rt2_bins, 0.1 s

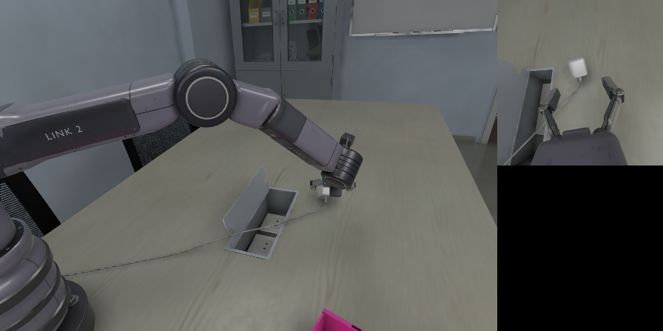R 660 52 840, 40 62 -67, 84 -55 -1, 72. Camera 256 -450 1237, 32 83 -46, 92 -39 -7

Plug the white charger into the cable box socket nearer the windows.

0 132 137 121 130 129 130 55
